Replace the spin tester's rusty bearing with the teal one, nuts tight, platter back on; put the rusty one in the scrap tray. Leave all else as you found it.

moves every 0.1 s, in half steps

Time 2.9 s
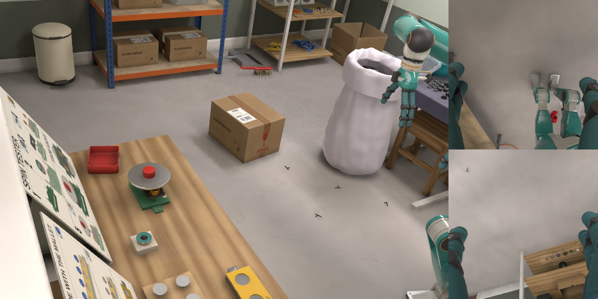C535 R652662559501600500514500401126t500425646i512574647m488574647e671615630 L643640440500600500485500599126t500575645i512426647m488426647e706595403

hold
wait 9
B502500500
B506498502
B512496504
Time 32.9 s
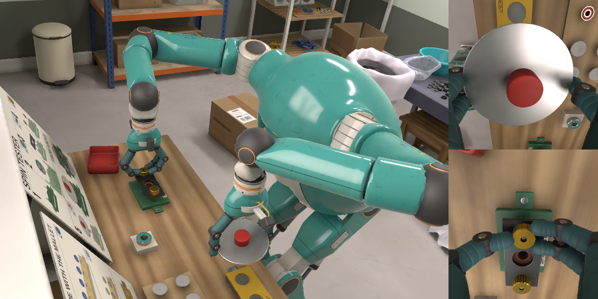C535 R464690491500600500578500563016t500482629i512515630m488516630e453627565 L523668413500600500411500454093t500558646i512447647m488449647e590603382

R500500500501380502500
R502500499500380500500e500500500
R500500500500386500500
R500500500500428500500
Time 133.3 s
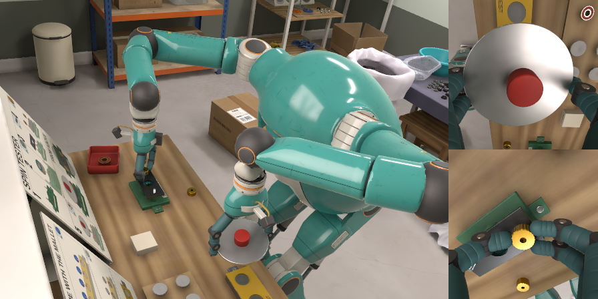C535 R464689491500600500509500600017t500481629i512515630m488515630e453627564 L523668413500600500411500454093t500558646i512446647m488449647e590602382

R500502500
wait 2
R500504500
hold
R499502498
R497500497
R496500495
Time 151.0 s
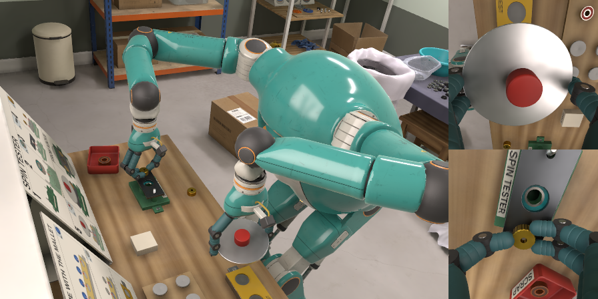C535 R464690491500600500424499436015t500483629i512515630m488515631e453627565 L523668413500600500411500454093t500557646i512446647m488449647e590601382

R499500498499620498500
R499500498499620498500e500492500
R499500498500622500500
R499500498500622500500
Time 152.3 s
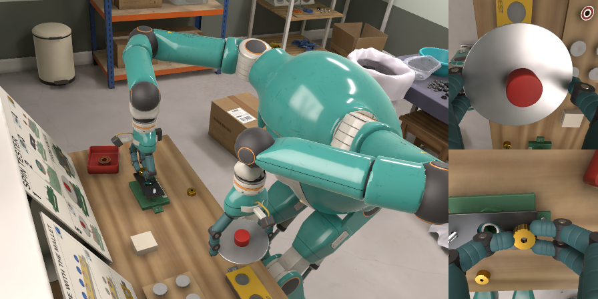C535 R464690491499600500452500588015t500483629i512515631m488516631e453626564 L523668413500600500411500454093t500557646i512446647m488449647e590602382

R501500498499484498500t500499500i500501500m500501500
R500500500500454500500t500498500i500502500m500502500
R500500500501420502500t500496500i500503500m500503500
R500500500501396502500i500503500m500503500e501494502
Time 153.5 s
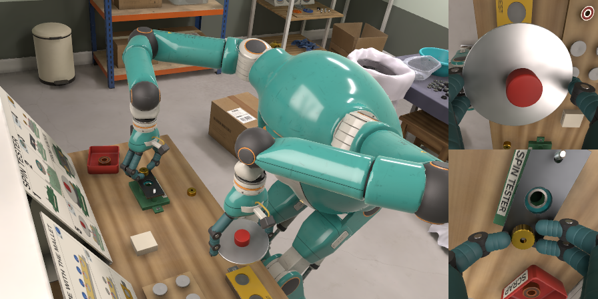C535 R464689491500600499448499414025t500478629i512520631m488521631e453627565 L523668413500600500411500454093t500557646i512446647m488449647e590602382

R498500501502380499500e500498500
R500500500500380500500
R500500500501380502500
R500500500502378501500e499500498
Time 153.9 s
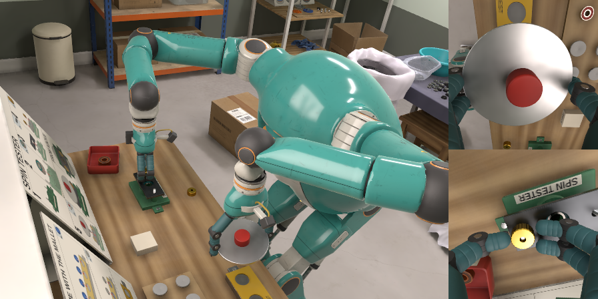C535 R464690491500600500534500406025t500478629i512520631m488521631e453628565 L523668413500600500411500454093t500557646i512446647m488449647e590601382

R500500500502378499500
R500500500500380500500
R500500500500380500500e501496502
R498500501501380502500
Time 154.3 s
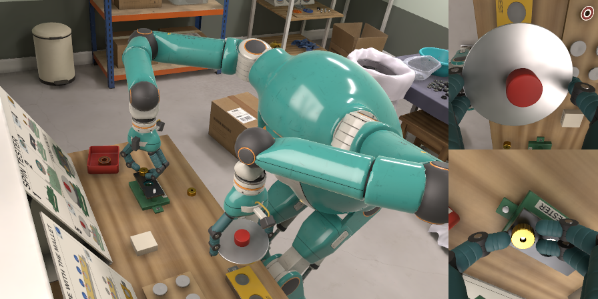C535 R464690491500600500595499468025t500478629i512520631m488521631e453628565 L523668413500600500411500454093t500557646i512446647m488449647e590601382

R499500498501380502500
R500502500502380499500
R499498498502378499500 Lt500484500i500515501
R499498498501380502500e499496498
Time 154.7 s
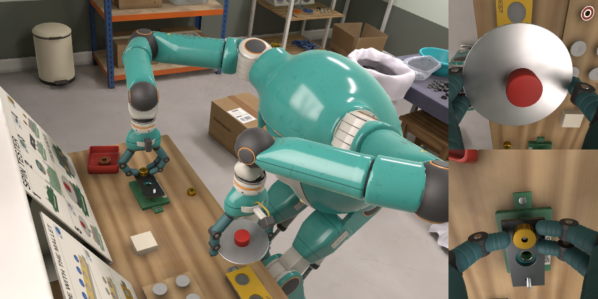C535 R463690491501600500584499554025t500478629i512520631m488521631e453629564 L523668413500600500411500454093t500557646i512446647m488449647e590601382

R502500499501380502500
R502500499500378500500
R500500500500388500500
R500500500500430500500
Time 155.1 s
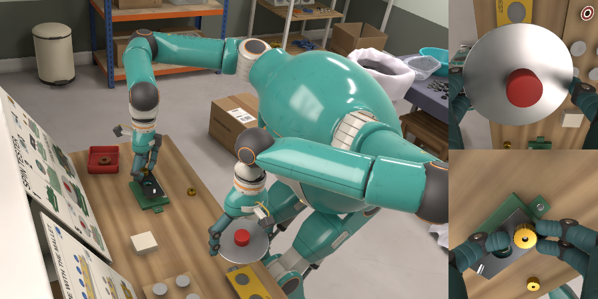C535 R464690491500600500513500599025t500478629i512520631m488521631e453629564 L523668413500600500411500454093t500558645i512446647m488449647e590602382

R500500500500474500500
hold
hold
R501500502500504500500t500505501i500495500m500495500
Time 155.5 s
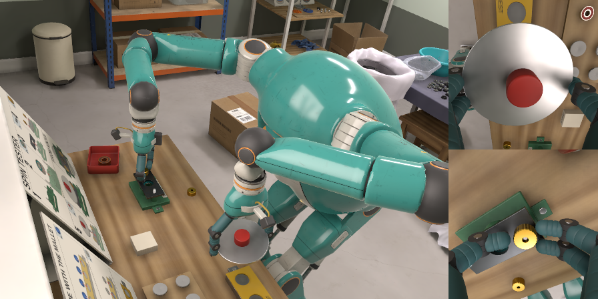C535 R464690491500600500501500600025t500478629i512520631m488521631e453629564 L523668413500600500411500454093t500558645i512446647m488449647e590602382

R501500504500514500500e501492502
R501500502500546500500t500505500i500494499m500494499
R500500500500582500500t500499500i500494500m500494500
R499502502500604500500i500499500m500494500
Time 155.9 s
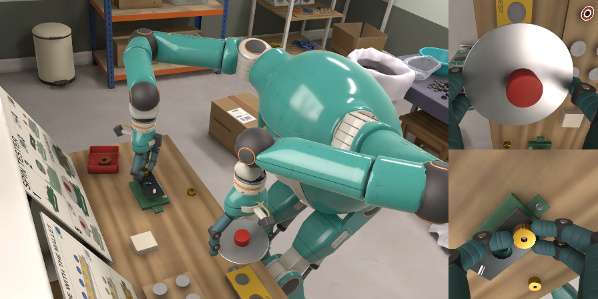C535 R464690491500600500534500594017t500482630i512516631m488515631e453628565 L523668413500600500411500454093t500558645i512446647m488449647e590602382

R501500502500614500500t500501498i500499499m500499499e500498500
R500500500498620501500t500506497i500497498m500497498
R498500499498622501500t500510495i500495497m500495496e500496500
R498500501498620499500i500494497m500494496
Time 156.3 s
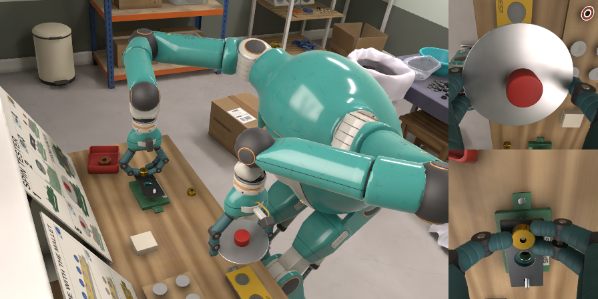C535 R464690491500600500594500535016t500482629i512515630m488515631e453628565 L523668413500600500411500454093t500558645i512446647m488449647e590602382

R500500500499620498500t500509495i500492496m500492496
R500500500500620500500e500494500
R501500502500622500500t500509496
R501500502498622501500
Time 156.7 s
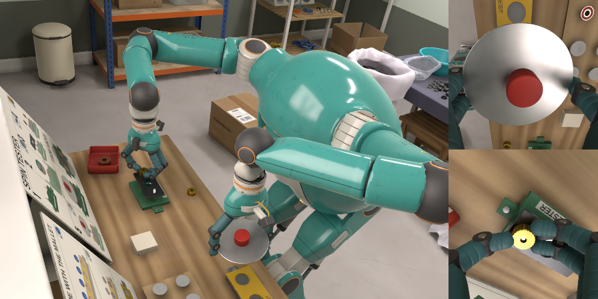C535 R464690491500600500586500449016t500482629i512515630m488515631e453628565 L523668413500600500411500454093t500558645i512446647m488449647e590602382

R501500502500622500500
R501500502500622500500e500494500
R501500502500620500500
R501500502500622500500
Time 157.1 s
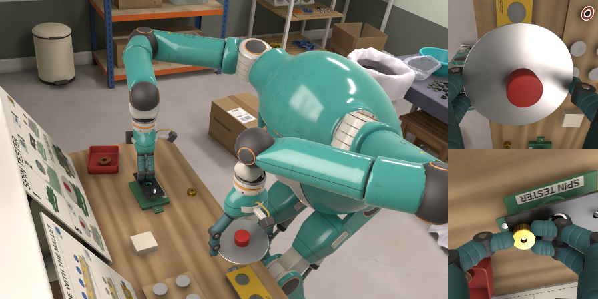C535 R464690491500600500514500401015t500483629i512515631m488515631e453627565 L523668413500600500411500454093t500558645i512446647m488449647e590602382

R500500500500622500500
R500500500498620501500e501492502
R500500500498622501500
R500500500499622498500
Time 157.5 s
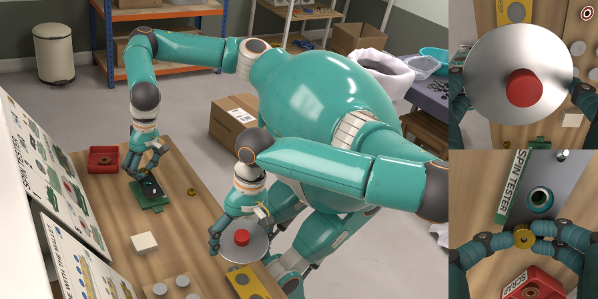C535 R464690491500600500431500427015t500483629i512515631m488515631e453627565 L523668413500600500411500454093t500558645i512446647m488449647e590601382

R500500500499622498500
R500500500500622500500e500494500
R500500500500620500500
R500500500498622501500
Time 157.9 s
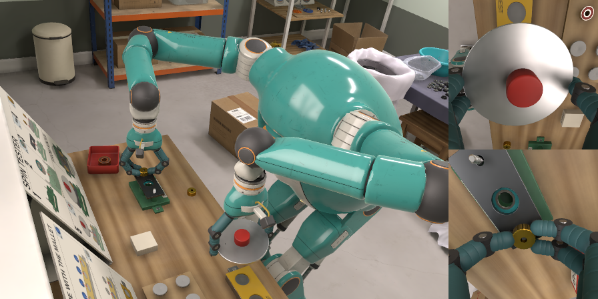C535 R464690491500600500400500507015t500483629i512515631m488515631e453627565 L523668413500600500411500454093t500558645i512446647m488449647e590601382

R500500500498622501500
R500500500498622499500e500498500
R500500500499612498500
R500500500500570500500
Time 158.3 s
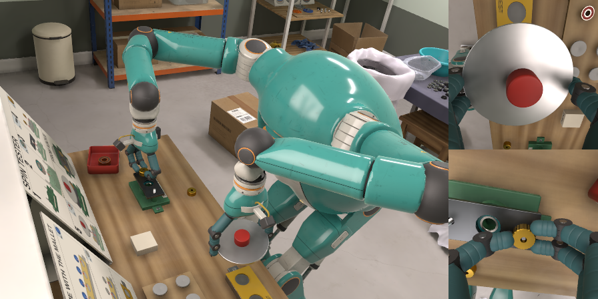C535 R464690491500600500442500582015t500482630i512515631m488515631e453627565 L523668413500600500411500454093t500558645i512446647m488449647e590602382

R500500500500526500500
Rt500507497i500492497
Rt500505497i500494497m500493496
Rt500504498i500495498m500495497
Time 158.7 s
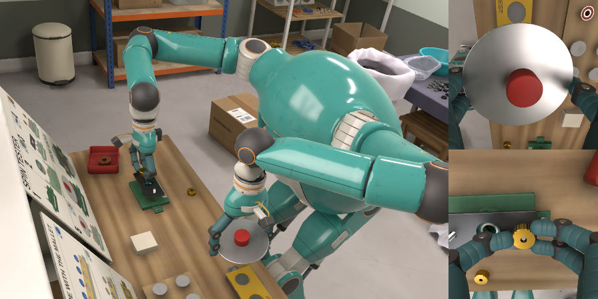C535 R464690491500600500452500588016t500482630i512515631m488515631e453627564 L523668413500600500411500454093t500558645i512446647m488449647e590602382

R500500500500496500500t500502499i500498499m500498499
R500500500500486500500t500499500i500501500m500501500
R500500500500454500500t500498500i500502500m500503500
R500500500500420500500t500497500i500504500m500504500e501496502
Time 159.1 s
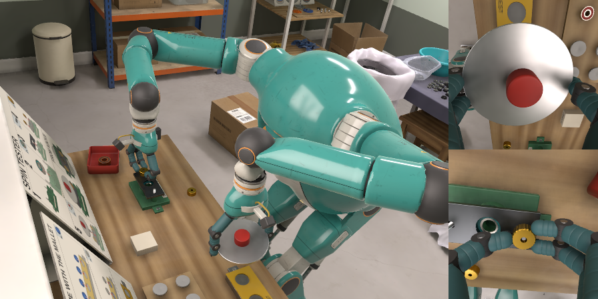C535 R464690491500600500432500574019t500480630i512516631m488516631e453627564 L523668413500600500411500454093t500558645i512446647m488449647e590602382

R501500502500396500500t500497500i500504500m500504500
R501500502500386500500t500497500m500503500
R501502502500378500500
R500500500500380500500t500500499m500502500e500498500
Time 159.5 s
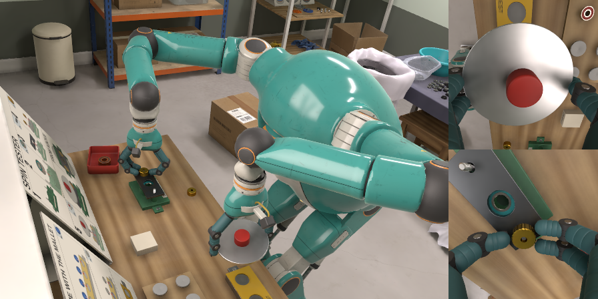C535 R464690491500600500400500499025t500477630i512520631m488520631e453627565 L523668413500600500411500454093t500558645i512446647m488449647e590601382

R500500500502378499500t500501500m500501500
R500498500502378501500
R500498500500378500500
R501500502500378500500e501498502
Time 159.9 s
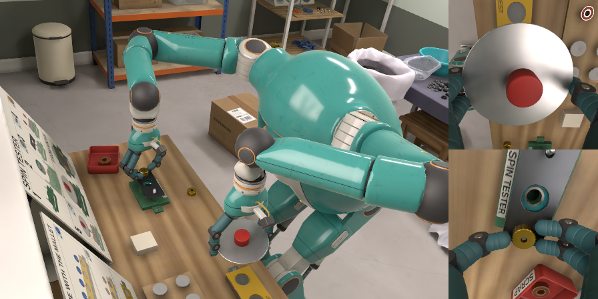C535 R464690491500600500439500421025t500478630i512520631m488520631e453628565 L523668413500600500411500454093t500558645i512446647m488449647e590601382

R499502502500380500500
R500500500501380502500
R500500500502378501500
R500500500502380501500e499498498
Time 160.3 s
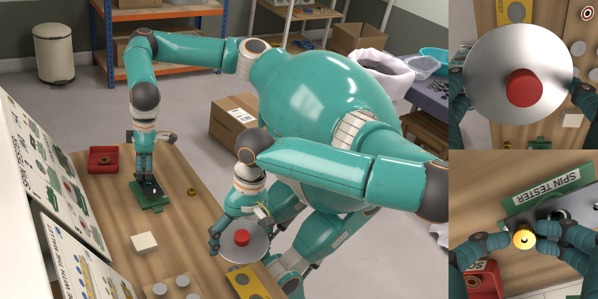C535 R464690491500600500524500403024t500479630i512520631m488520631e453628565 L523668413500600500411500454093t500558645i512446647m488449647e590601382

R498500499502380499500
R498500501500380500500
R500500500500378500500e501500502
R500500500501378502500
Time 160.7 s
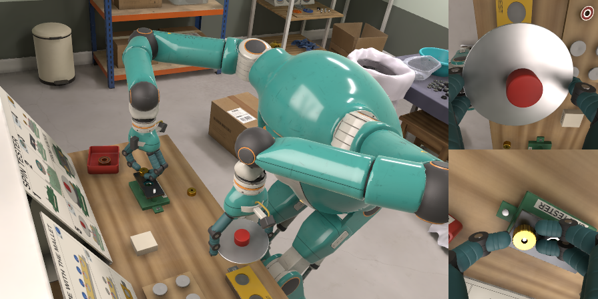C535 R464690491500600500590500457024t500479630i512520631m488520631e453628565 L523668413500600500411500454093t500558645i512446647m488449647e590602382

R499500498502380501500
R500502500502378499500
R499498498500378500500e500496500
R500498500500378500500
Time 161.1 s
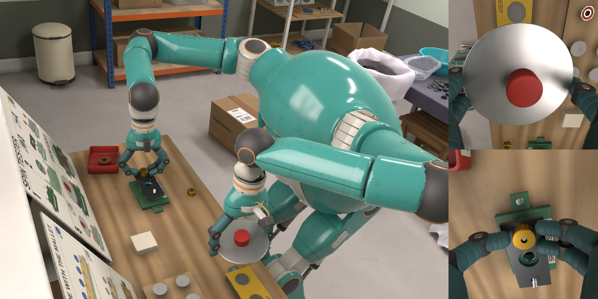C535 R463690491500600500590500544024t500479630i512520631m488520631e453628565 L523668413500600500411500454093t500558645i512446647m488449647e590601382

R502500499501380502500
R502502499501380502500
R500500500502380499500e500494500
R500498500502386499500
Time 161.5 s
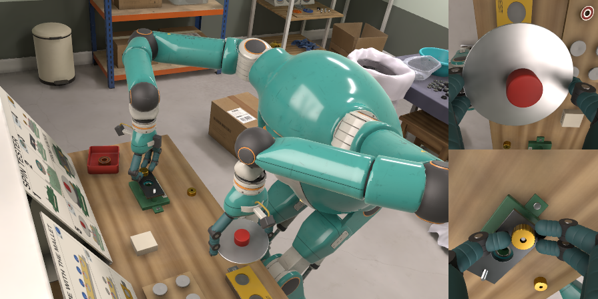C535 R464690491500600500522500597024t500479630i512520631m488520631e453628565 L523668413500600500411500454093t500558645i512446647m488449647e590601382

R500498500500428500500
R500502500500474500500
R500500500
hold
Rt500504500i500495500m500495500
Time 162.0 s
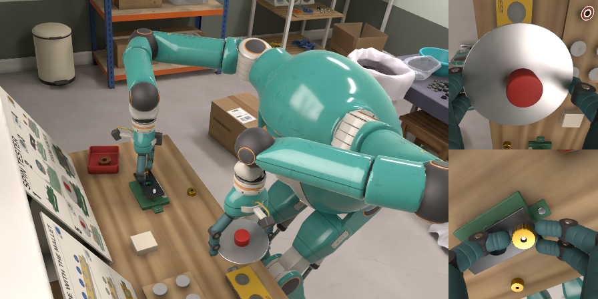C535 R464690491500600500501500600024t500479630i512520631m488520631e453628565 L523668413500600500411500454093t500558645i512446647m488449647e590601382

R500500500500504500500t500505500m500494500
R500500500500514500500t500505500i500495500
R500500500500546500500t500499500i500495500m500494500
R500500500500582500500t500500499i500498499m500498499
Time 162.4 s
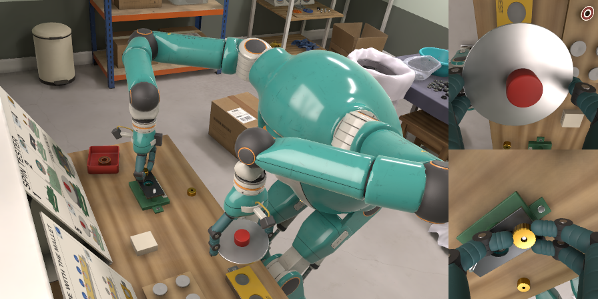C535 R464690491500600500516500599017t500482630i512516631m488515631e453628565 L523668413500600500411500454093t500558645i512446647m488449647e590601382

R500500500498606501500t500504497i500496498m500496498
R500500500498614501500t500508495i500495496m500495496e500498500
R500500500498620501500t500509495i500494496m500493496
R500500500500620500500t500510495i500492496m500492496e500494500
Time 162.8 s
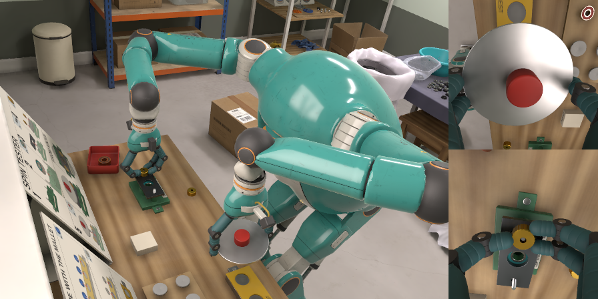C535 R464690491500600500583500555016t500482629i512515630m488515631e453629565 L523668413500600500411500454093t500558645i512446647m488449647e590602382

R500498500499622498500t500509496
R500498500498622501500
R500500500498622501500e500498500
R500500500500620500500
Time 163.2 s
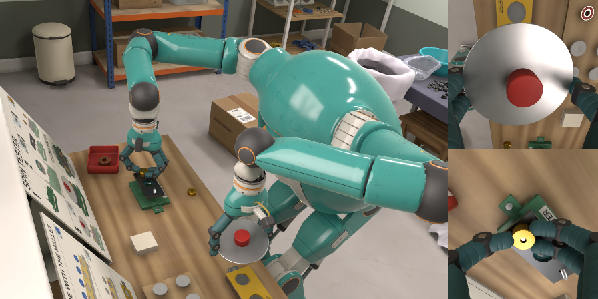C535 R464690491500600500595500470015t500482629i512515631m488515631e453628565 L523668413500600500411500454093t500558645i512446647m488449647e590601382

R500500500500622500500
R501500502500620500500e500496500
R501500502498622501500
R501500502500622500500
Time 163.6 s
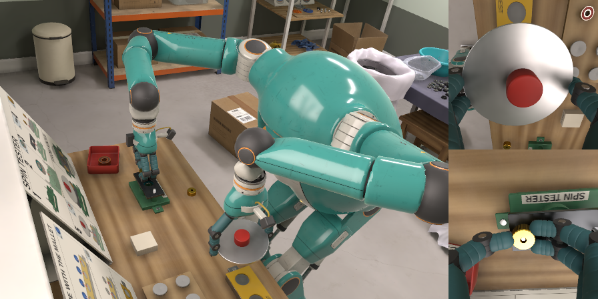C535 R464690491500600500535500407015t500482629i512515631m488515631e453628565 L523668413500600500411500454093t500558645i512446647m488449647e590602382

R501500502500620500500e500498500
R501500502500620500500
R501500502500622500500
R500500500500622500500e500496500
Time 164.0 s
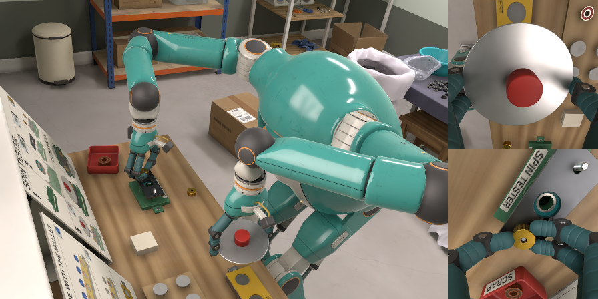C535 R464690491500600500449500414015t500482629i512515631m488515631e453628565 L523668413500600500411500454093t500558645i512446647m488449647e590602382

R502500499498620501500
R502500499498622501500
R502500499499622498500e500494500
R502500499499622498500
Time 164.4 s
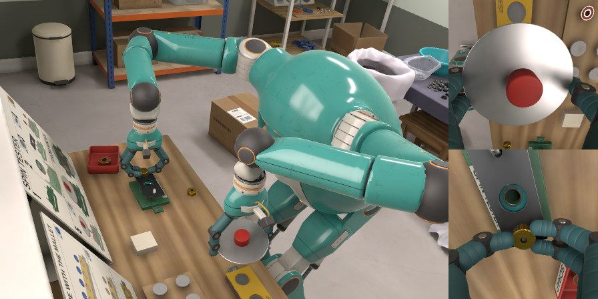C535 R464690491500600500401500486015t500483629i512515631m488515631e453627565 L523668413500600500411500454093t500558645i512446647m488449647e590601382

R500500500498620499500
R500500500498620499500
R502500499499622498500e500494500
R502500499500612500500
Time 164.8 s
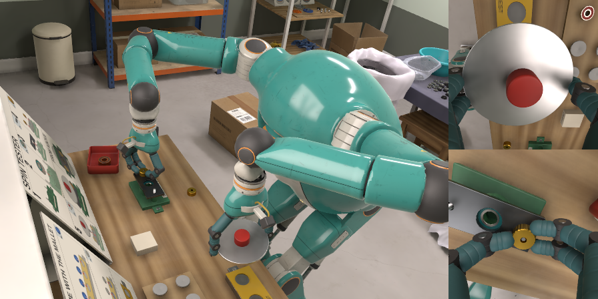C535 R464690491500600500427500569015t500483629i512515631m488515631e453627565 L523668413500600500411500454093t500558645i512446647m488449647e590601382

R502500499500570500500
R502500499500528500500
hold
hold
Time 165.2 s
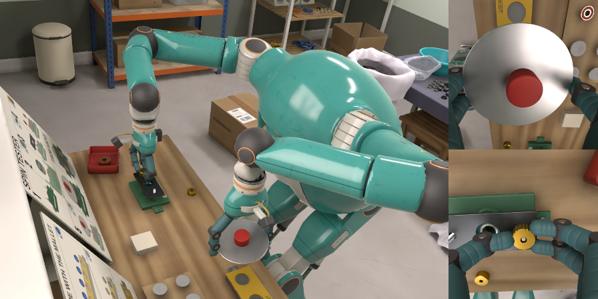C535 R464690491500600501453499588015t500483629i512515631m488515631e453626564 L523668413500600500411500454093t500558645i512446647m488449647e590601382

R502500499498494499500t500506497i500494497m500493496
R502500499498484499500t500502499i500498499m500498499
R502500499500452500500t500499500i500501500m500501500
R502500499500418500500t500498500i500502500m500502500
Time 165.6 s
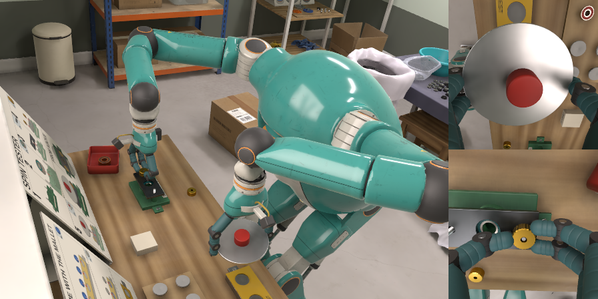C535 R464690491500600500439500579016t500482629i512516631m488515631e453627564 L523668413500600500411500454093t500558645i512446647m488449647e590601382

R500500500500396500500t500496500i500503500m500504500
R498500501500386500500t500496500i500503500m500504500e500500500
R500500500501380502500
R501498502501378502500t500499500i500503500m500503500
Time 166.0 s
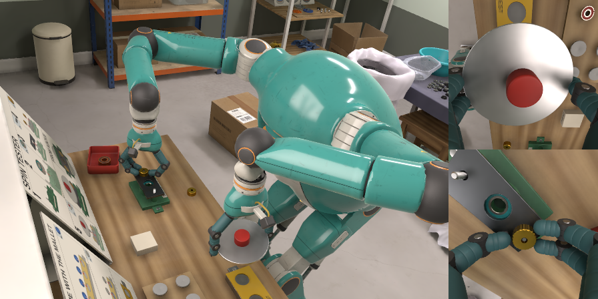C535 R464690491500600500400500510024t500478629i512519631m488519631e453627565 L523668413500600500411500454093t500558645i512446647m488449647e590602382

R501498502500378500500t500501500i500502500e501498502
R499500502502378499500t500501500m500501499
R498500501502380501500
R500502500500382500500
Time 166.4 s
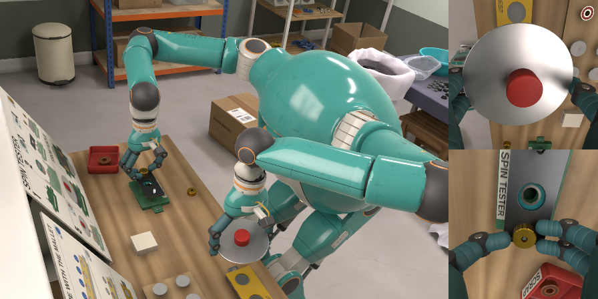C535 R464690491500600500430500428025t500479629i512521631m488521631e453628565 L523668413500600500411500454093t500558645i512446647m488449647e590601382

R500502500500378500500i500500499e500500500
R498500501502380501500
R500498500502380501500
R500500500500378500500e501496502
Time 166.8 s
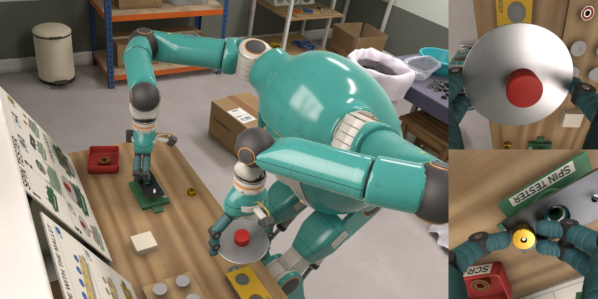C535 R464690491500600500512500401025t500479629i512521630m488521630e453628565 L523668413500600500411500454093t500558645i512446647m488449647e590602382

R498500501500378500500
R498500501502378499500
R500500500502378499500
R500500500501380502500
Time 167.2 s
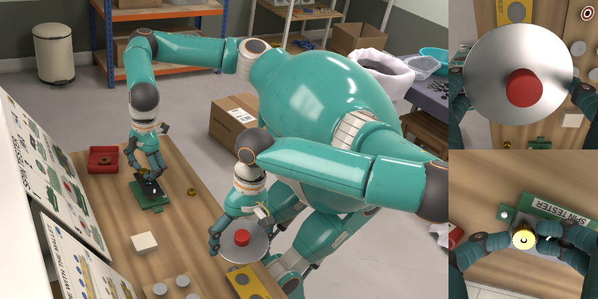C535 R464690491501600500585500448025t500479629i512521630m488521630e453628565 L523668413500600500411500454093t500558645i512446647m488449647e590601382

R500500500501380502500e500496500
R499500498500378500500
R499498498500380500500
R500500500502378501500
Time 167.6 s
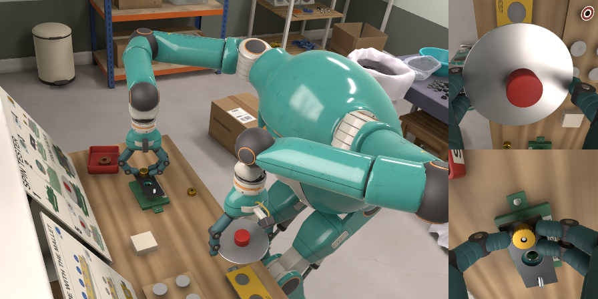C535 R464690491500600500594500534025t500479629i512521630m488521630e453628565 L523668413500600500411500454093t500558645i512446647m488449647e590601382

R502500499502380501500e499498498
R502500499500378500500
R500500500500380500500
R500500500500388500500e500500500
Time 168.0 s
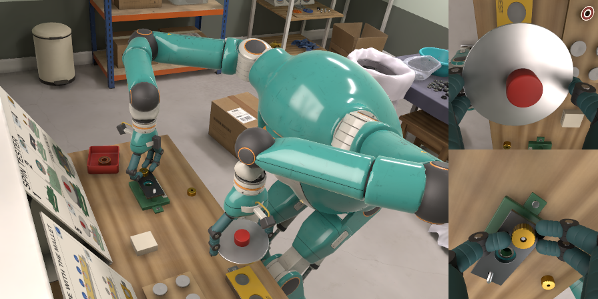C535 R464690491500600500532500595025t500479629i512521630m488521630e453629565 L523668413500600500411500454093t500558645i512446647m488449647e590602382

R500500500500428500500
hold
R500500500
hold
Rt500504500i500496500m500496500
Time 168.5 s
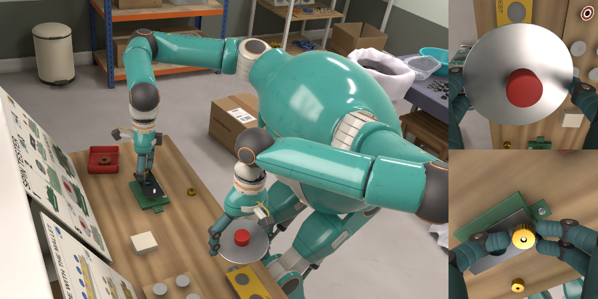C535 R464690491500600500501500600025t500479629i512521630m488521630e453628565 L523668413500600500411500454093t500558645i512446647m488449647e590602382

R500500500500504500500t500505500i500495500m500495500
R500500500500512500500
R500500500500546500500t500498500i500495500m500495500
R500500500500580500500i500498500m500495500
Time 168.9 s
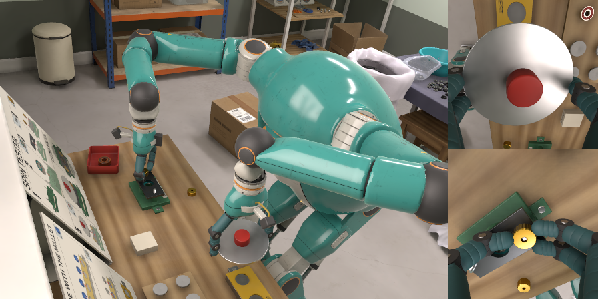C535 R464690491500600500517500599017t500482630i512516630m488516630e453629565 L523668413500600500411500454093t500558645i512446647m488449647e590602382

R500500500500602500500t500498500i500501500m500495500e500496500
R500500500498610501500t500508496i500495497m500495497
R500500500498610501500t500516491i500488494m500489493
R498500501499610498500t500522486i500483490m500484489e500498500
